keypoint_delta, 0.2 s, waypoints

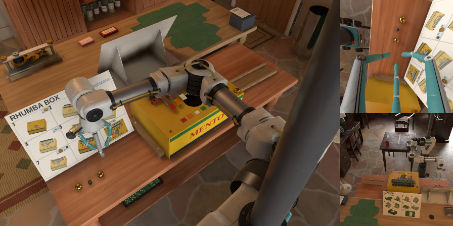R -253 848 559, 1 100 0, -37 0 93, 38, tips 0 -25 200, 22 13 199, -22 13 200. Base. Camera 1759, 0 76 66, 100 0 0

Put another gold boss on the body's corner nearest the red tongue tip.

R478562474501500496497500504t500501500i500501500m499500500 B500500500
